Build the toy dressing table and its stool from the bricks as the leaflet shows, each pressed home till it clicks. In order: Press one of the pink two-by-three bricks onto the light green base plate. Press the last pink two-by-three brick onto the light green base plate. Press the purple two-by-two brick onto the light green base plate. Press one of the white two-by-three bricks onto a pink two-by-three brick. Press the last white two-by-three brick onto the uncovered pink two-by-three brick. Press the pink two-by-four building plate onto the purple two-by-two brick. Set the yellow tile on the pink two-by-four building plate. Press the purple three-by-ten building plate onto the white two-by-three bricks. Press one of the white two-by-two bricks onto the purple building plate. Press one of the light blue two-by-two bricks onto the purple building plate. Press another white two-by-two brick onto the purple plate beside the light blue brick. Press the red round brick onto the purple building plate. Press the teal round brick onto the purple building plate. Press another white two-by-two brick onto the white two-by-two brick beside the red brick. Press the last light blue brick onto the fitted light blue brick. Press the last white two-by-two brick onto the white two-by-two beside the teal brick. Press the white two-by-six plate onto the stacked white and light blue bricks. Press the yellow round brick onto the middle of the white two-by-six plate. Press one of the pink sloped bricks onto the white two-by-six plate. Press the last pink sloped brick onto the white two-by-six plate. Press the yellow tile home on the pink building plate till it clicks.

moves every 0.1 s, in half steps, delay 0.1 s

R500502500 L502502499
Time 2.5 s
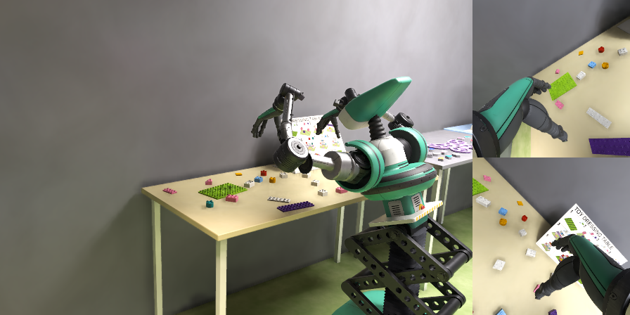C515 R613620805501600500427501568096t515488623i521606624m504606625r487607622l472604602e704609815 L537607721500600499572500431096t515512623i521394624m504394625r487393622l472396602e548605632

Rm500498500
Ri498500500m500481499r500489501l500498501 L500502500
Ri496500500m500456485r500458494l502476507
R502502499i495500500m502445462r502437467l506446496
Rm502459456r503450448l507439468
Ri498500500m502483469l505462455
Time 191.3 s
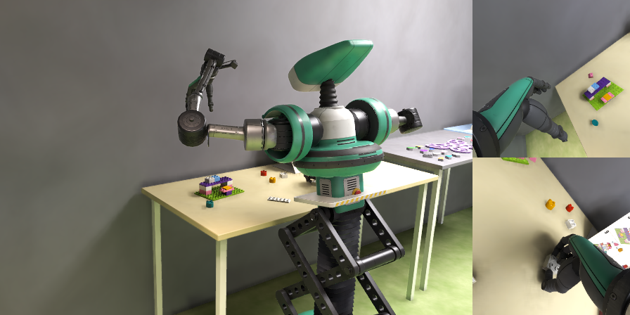C515 R598678785500600500415500553019t517523607i517569608m506543574r490540566l479539559e684592737 L469575707500600499557500418096t515512623i521394624m504394625r487393622l472396602e465583624

R499492498t500501499i500498499
R496480498t500506498i501495497m500500498r500500498l500500499
R478468495500502500500t501510496i502490495m500500497r500500497l500500497
R453466489500504500500t501512497i502489495m500500497
R422470484500506500500t501512496i502487494m500500497r500500497l501500497
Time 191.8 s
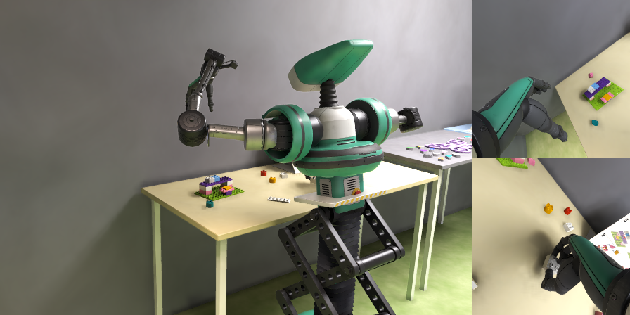C515 R595673784500600500416500554016t517524606i518567608m506544572r490540563l479539557e684591737 L469575707500600499557500418096t515512623i521394624m504394625r487393622l472396602e465583625

R401476481500506500500m500500497r500500497e461548533
R391480480500506500500t500513495m500500497l501501498e448552541
R390482478500506500500m500500497r500500497l500500498e436556541
R392486477500506500500
R390486478500506500500m500500497r500501497l500500498
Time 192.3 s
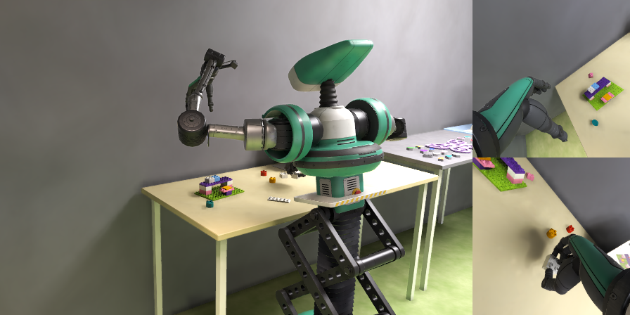C515 R570667779501600500419501558016t517525607i517567608m506544567r490540559l479540554e673603745 L469575707500600499557500418096t515512623i521394624m504394625r487393622l472396602e465583624

R390488478501506502500
R390486478501508502500m500500497
R390488478500508500500m500501498r499501499l500501499
R390486478500506500500e390528523
R390486478502506499500e389518518
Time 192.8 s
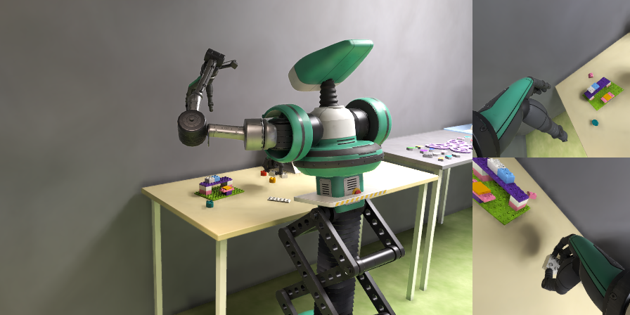C515 R543664773501600499422501563016t517525607i517567608m506544563r490541557l479541552e650617752 L469575707500600499557500418096t515512623i521394624m504394625r487393622l472396602e465583624

R392486477502506499500m500501499r500502499l500501499e387510510
R389486476500506500500e386506502
R390486478501506502500e386500494
R392488477501506502500e388494489
R392488477501506502500e388486482
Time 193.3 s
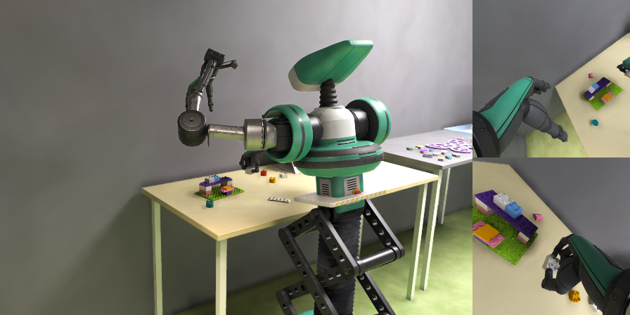C515 R515660767501600500426501567016t517525607i517567608m506545562r490543556l478542551e621621754 L469575707500600499557500418096t515512623i521394624m504394625r487393622l472396602e465583624

R390490478501506502500e387480475
R392492477501506502500
R403500479500506500500
R421506485500506500500
R453520491
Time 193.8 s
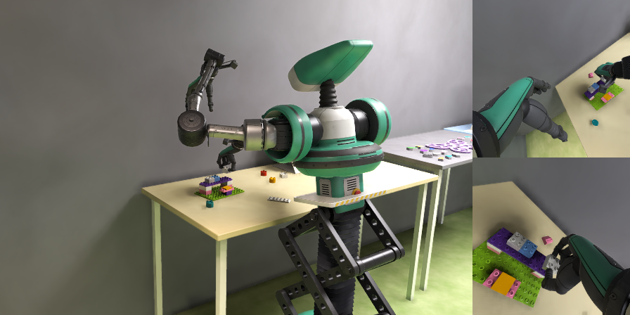C515 R489658762502600500429502571016t517525607i517567608m506545562r490543556l478542551e593617746 L468575707500600499557500418096t515512623i521394624m504394625r487393622l472396602e465583625

R479528496
R497526502
R501516502501500502500
hold
hold
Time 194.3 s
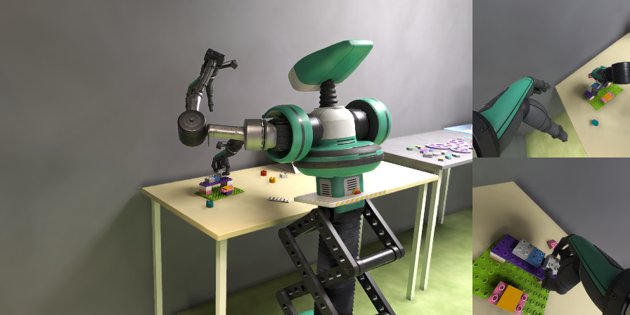C515 R484662761501600500430501571016t517525607i517567608m506545562r490543556l478542551e587617741 L469575707500600499557500418096t515512623i521394624m504394625r487393622l472396602e465583625

hold
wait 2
R496506498
R492508495501498497500
R492510495
R496508498
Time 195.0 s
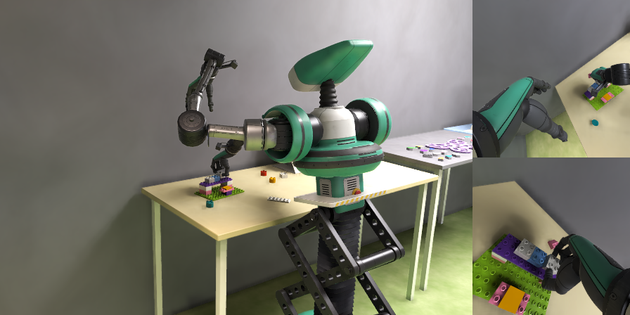C515 R484663760502600500429501571016t517525607i517567608m506545562r490543556l478542551e586617741 L469575707500600499557500418096t515512623i521394624m504394625r487393622l472396602e465583625

R497510499
R496512498
hold
R497506499
hold
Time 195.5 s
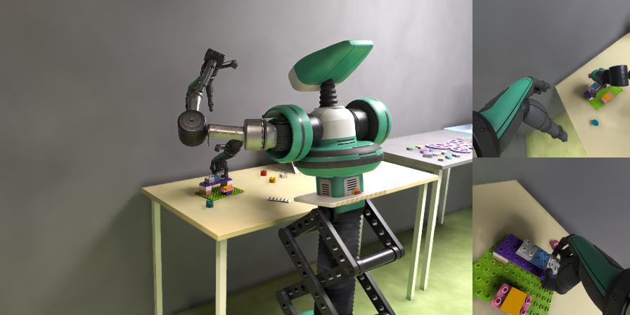C515 R483664760502600501429501571016t517525607i517567608m506545562r490543556l478542551e585617739 L469575707500600499557500418096t515512623i521394624m504394625r487393622l472396602e465583625

R501506497
R502506496
R502508496
R502508499
R500510500
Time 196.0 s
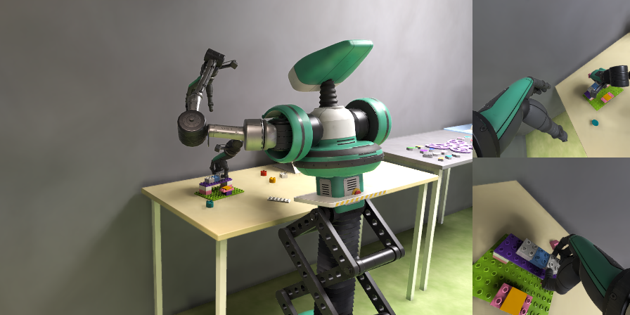C515 R483664760502600501429501571016t517525607i517567608m506545562r490543556l478542551e585618740 L469575707500600499557500418096t515512623i521394624m504394625r487393622l472396602e465583625

R500518500
R500526500
R500534500
R501538502
R501538502
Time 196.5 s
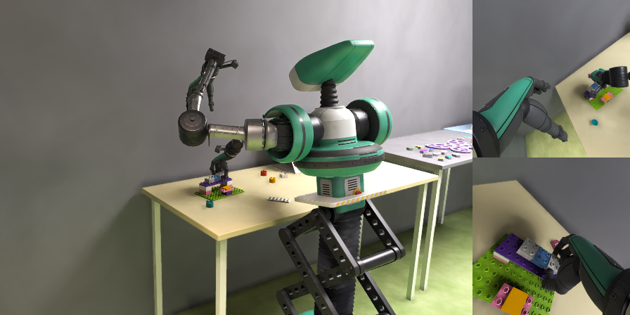C515 R483666760501600501429500571017t517525606i517568607m506545562r490543556l478542551e585618739 L469575707500600500557500418096t515512623i521394624m504394625r487393622l472396602e465583624

R501534502
R501522502
R501512502
R501510502
hold
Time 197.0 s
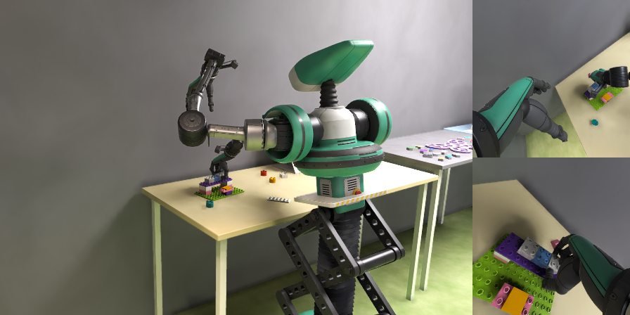C515 R483666760502600501429501571017t517525606i517568607m506545562r490543556l478542551e585618739 L469575707500600499557500418096t515512623i521394624m504394625r487393622l472396602e465583624

hold
hold
hold
R501504502
R501496502
R501492502
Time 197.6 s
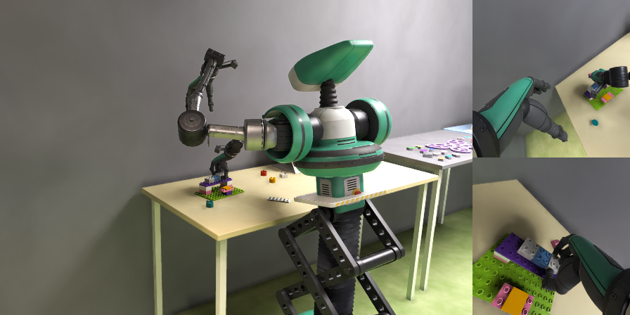C515 R483666760502600500429501571016t517525606i517568607m506545562r490543556l478542551e585618739 L469575707500600500557500418096t515512623i521394624m504394625r487393622l472396602e465583624

R500490500
R500494500
hold
hold
hold
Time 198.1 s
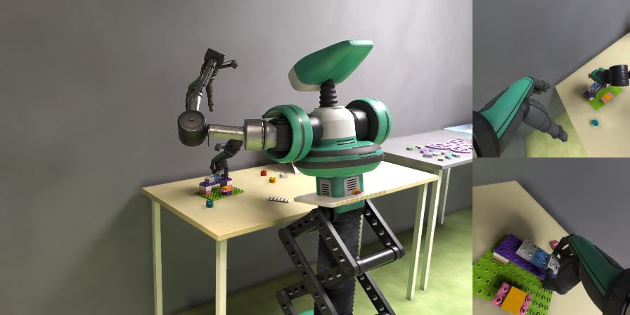C515 R483664760502600500429501571016t517525607i517567608m506545562r490543556l478542551e585618739 L469575707500600499557500418096t515512623i521394624m504394625r487393622l472396602e465583625

hold
R502506499498500501500
R502508499499500503500
R500512500
R497512499
R497510499
R496506500
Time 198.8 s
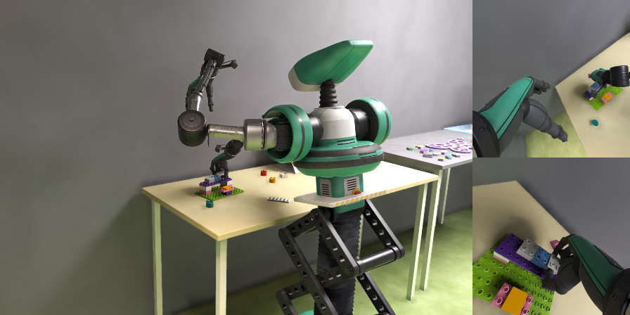C515 R483665760501600500429501571016t517525607i517567608m506545562r490543556l478542551e586618739 L469575707500600499557500418096t515512623i521394624m504394625r487393622l472396602e465583625

R499506498
Re501490506
R503506498
R503506498
R503508498
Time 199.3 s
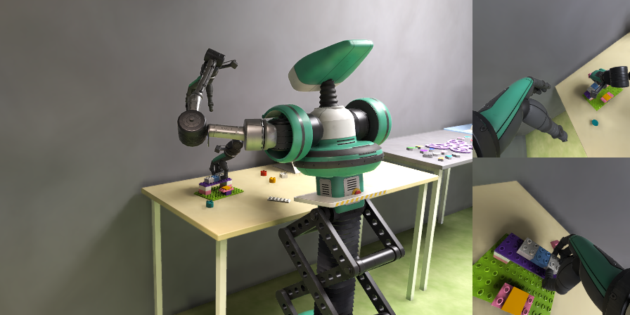C515 R483665760501600500429500571016t517525607i517567608m506545562r490543556l478542551e585618740 L469575707500600499557500418096t515512623i521394624m504394625r487393622l472396602e465583624

R500510500
R501518502
R501526502
R501534502
R500536500
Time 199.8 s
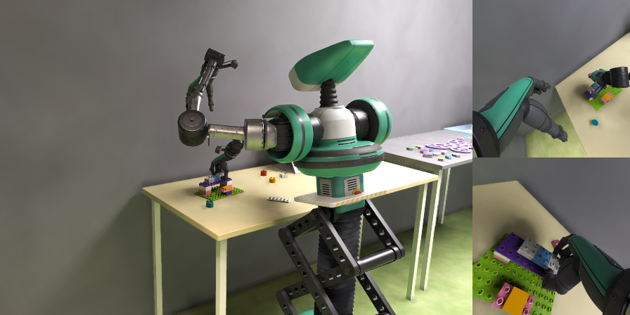C515 R483667759501600500429500571016t517525606i517567607m506545562r490543556l478542551e586618739 L469575707500600500557500418096t515512623i521394624m504394625r487393622l472396602e465583624

R501538502
R501534502
R499524503
R499514503
R501510502
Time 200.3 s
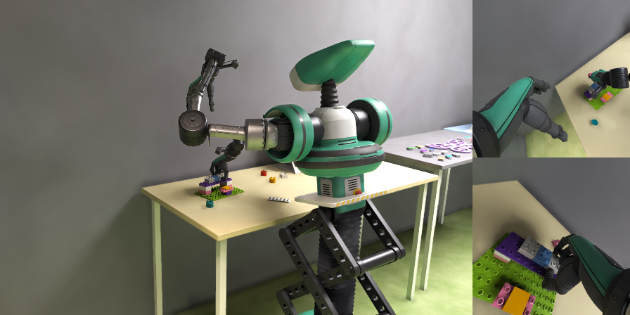C515 R483667759500600501429500571017t516525605i517568607m506546562r490543556l478542551e585618739 L469575707500600500557500418096t515512623i521394624m504394625r487393622l472396602e465583624

hold
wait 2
Rt501506499i501492498
R499510503t500499500i500499500
R499508503i500501500
R501504502t500498500i500502500
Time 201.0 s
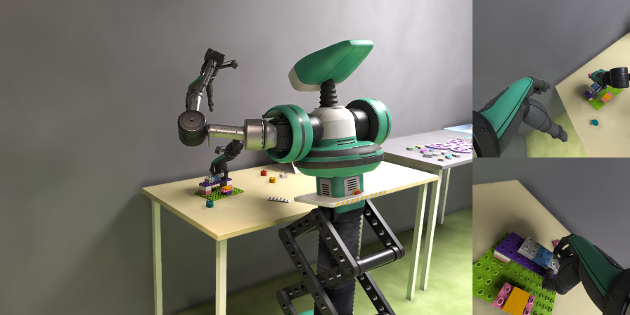C515 R483667759501600500429500571017t516525606i517568607m506545562r490543556l478542551e585618739 L469575707500600500557500418096t515512623i521394624m504394625r487393622l472396602e465583624

R500496500t500498500i500503500
R501482502t499497500i499503500
R507464507500498500500t499492502i499509500m500499504r500499504l500499503
R516452518500494500500t498487510i498513509m500499506
R540462546500490500500t499487514i499514514m500500506r500498507l501498506
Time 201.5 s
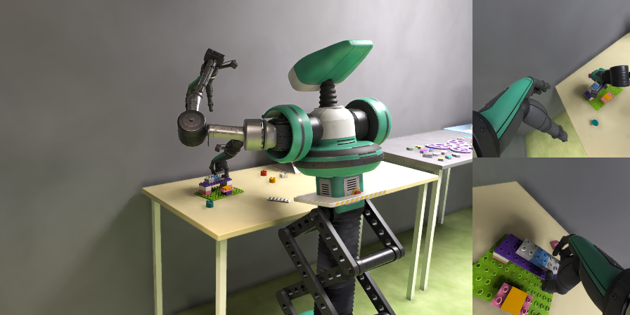C515 R483663760501600500429501571024t516520606i517573607m506545563r490543557l478541551e586617740 L469575707500600499557500418096t515512623i521394624m504394625r487393622l472396602e465583625

R563480572500484500500i499509511m500500506e565490549
R579498590498482501500m500499505r500501503l500500503e581494552
R581504591498482501500t499500501m500499504r500500502l500500502
R580510589498482501500t500499500m500499503r500500502l500500502
R578510589500480500500
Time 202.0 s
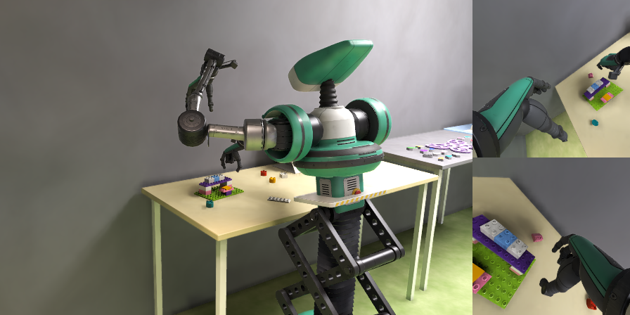C515 R498658777501600500421501561043t515507620i515587621m506544573r490542564l478540558e602616751 L469575707500600499557500418096t515512623i521394624m504394625r487393622l472396602e465583624

R578510589500482500500t501499500m500500501r500499501
R580510589500482500500r500499501
R580510589500482500500
R579510590501482502500
R578512589501482502500e531482512
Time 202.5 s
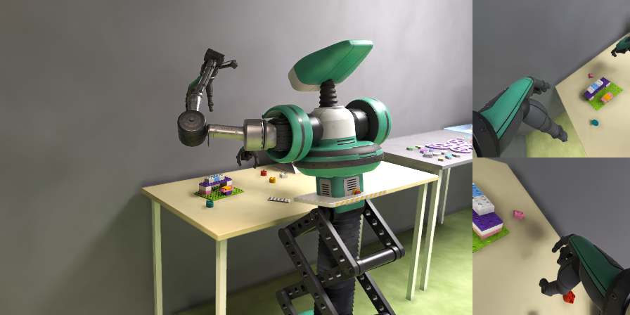C515 R518660800501600500412501547044t515507620i515587621m506543574r490540566l478540559e616616755 L469575707500600499557500418096t515512623i521394624m504394625r487393622l472396602e465583624

R576514587500482500500e518480510
R569518578500482500500e504482507
R555526560500484500500
R533530539
R515532517502496499500
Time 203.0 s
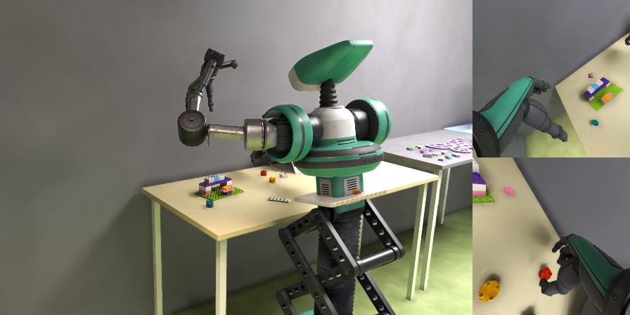C515 R535664820500600499406500533044t515507620i515587621m506543574r490540566l478540559e620613757 L469575707500600499557500418096t515512623i521394624m504394625r487393622l472396602e465583624

R503526505
R500516500
R500506500500500500500
R500504500
hold
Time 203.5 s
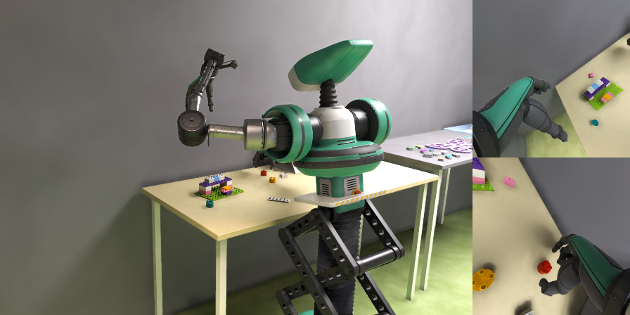C515 R537668822500600500405500532044t515507620i515587621m506543574r490540566l478540559e618614756 L469575707500600499557500418096t515512623i521394624m504394625r487393622l472396602e465583624

hold
hold
R501518502t500504495i500495493
R501534502t500505492
R501544502t499504492i500496492
R499540503t500504493i501496493
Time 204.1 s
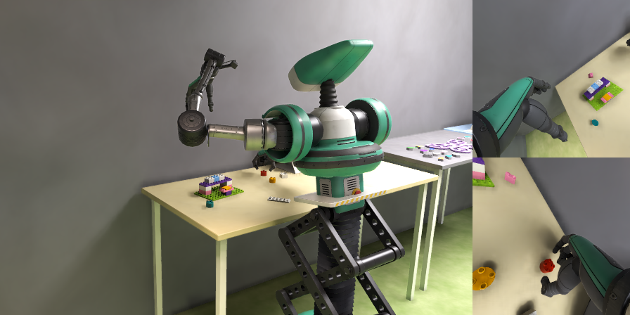C515 R537672822500600500405500532037t515511614i515582615m506543574r490540566l478540559e617615756 L469575707500600499557500418096t515512623i521394624m504394625r487393622l472396602e465583624

R499532503t501505494i501496494
R501524502i501496496
R500514500t501504498i501496499
R500510500t500504499i500496500
Rt500505499i500495500
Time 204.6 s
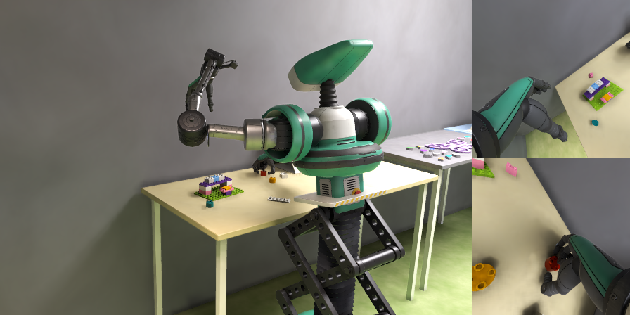C515 R537678822500600500405500532027t516517607i516576608m506543574r490540566l478540559e614617754 L469575707500600499557500418096t515512623i521394624m504394625r487393622l472396602e465583624

Rt501504500i501495500
Rt501503500i501495500
Ri501495500
Rt500502500i500495500
R500500500t500503500i500495500
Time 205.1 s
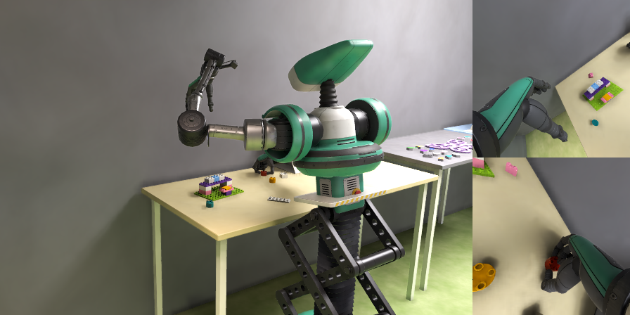C515 R537678822500600500405500532018t517523607i517568608m506543574r490540566l478540559e614617754 L469575707500600499557500418096t515512623i521394624m504394625r487393622l472396602e465583624

R500490500t500504500i500495500
R499480498t500501499i500498499
R492464484500498500500t500505498i501494497m500500497r500501498l501500498
R483456464t501509496i502490494r500500497
R470456436t501511496i502489494m500500497r500500497l501500497
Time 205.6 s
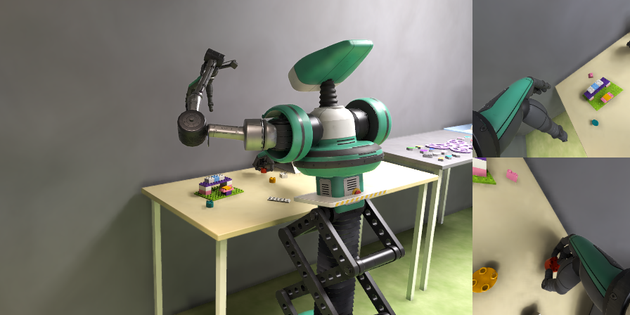C515 R536673820500600500405500531016t517524607i517566608m506543573r490541565l479540558e616616755 L469575707500600499557500418096t515512623i521394624m504394625r487393622l472396602e465583624

R462462415500498500500t500511495i502488493m500500497r500500497e545500505
R457470402m500500497r500500497l500500498e537500503
R456476398m500500497r500500497l500500498e524500502
R454478397m500500497r500500497l500500498
R454480397500498500500
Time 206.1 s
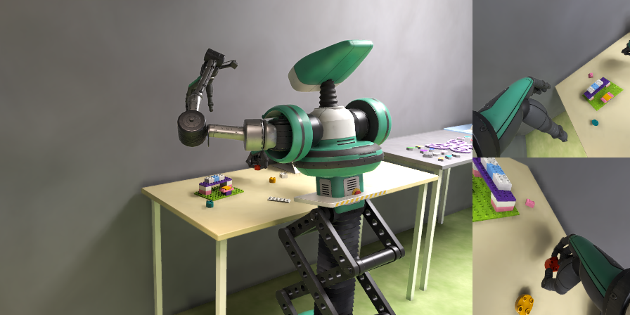C515 R527664798500600501405500530015t518525607i517567608m506543568r490540560l479540555e626618756 L469575707500600499557499418096t515512623i521394624m504394625r487393622l472396602e465583625

R450480399m500500497r500501497l500501498
R445482402498498501500
R438482406498498501500m500501497l500501498
R431484411
R426484417500498500500r499501499l500501499
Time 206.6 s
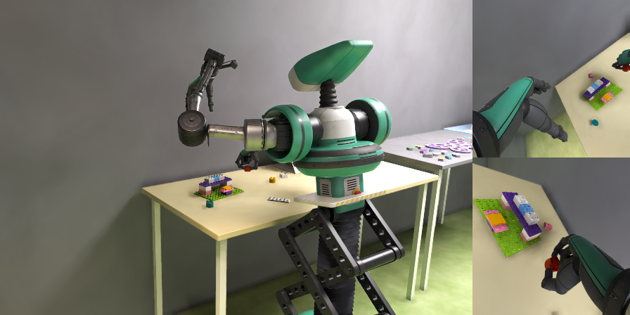C515 R515660776500600501404499529015t518525607i517567608m506544564r490541557l478541552e621620754 L469575707500600499557500418096t515512623i521394624m504394625r487393622l472396602e465583625

R420486422e425488489
R414488428500498500500
R409490431m500501499r500502499
R408490434500498500500
R408490437
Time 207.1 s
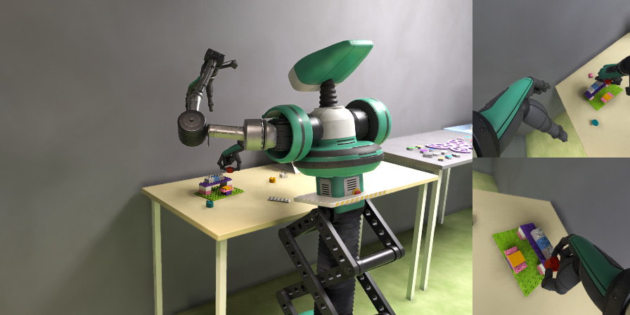C515 R492656754500600500404500528016t518525607i517567608m506545563r490543556l478542551e602619750 L469575707500600499557500418096t515512623i521394624m504394625r487393622l472396602e465583625

R406492438501498502500
R408498437e413460453
R419510444501498502500e424450460
R433518456e439450465
R461530475e463468478
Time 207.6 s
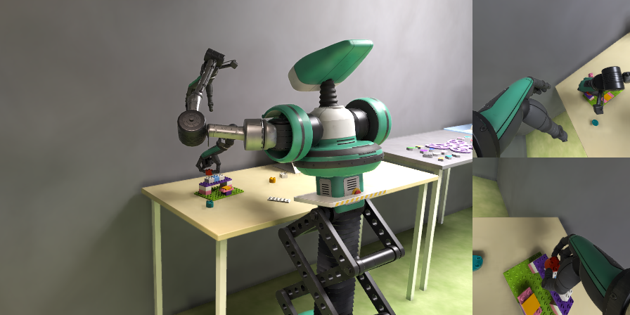C515 R470655739500600501403500526016t518525607i517567608m506545562r490543556l478542551e580612738 L469575707500600499557500418096t515512623i521394624m504394625r487393622l472396602e465583624

R483530492e484480493
R498524501e498488504
R501514502e500488504
Re500490504
R501504502
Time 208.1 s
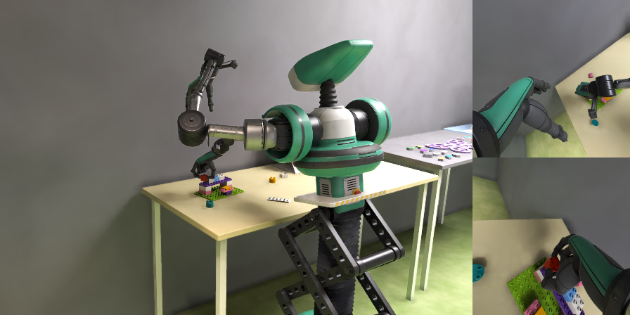C515 R467660737500600501403499526016t518525607i517567608m506545562r490543556l478542551e575607735 L469575707500600499557500418096t515512623i521394624m504394625r487393622l472396602e465583625

hold
hold
hold
R505508504501498497500
R507514507e502490508
R509516511e505488511
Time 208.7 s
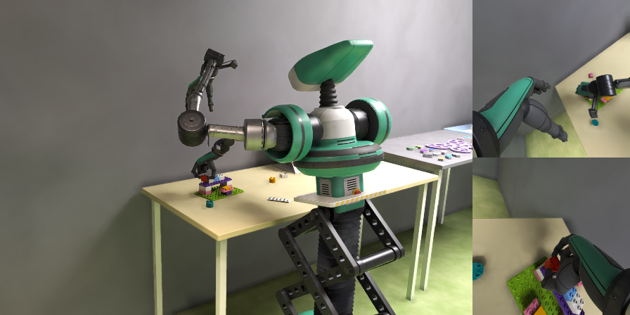C515 R467661738501600501403500525016t518525607i517567608m506545562r490543556l478542551e575607735 L469575707500600499557500418096t515512623i521394624m504394625r487393622l472396602e465583624

R506514510499500498500e504486510
R506512506
R503512501
R503510501
R502512503
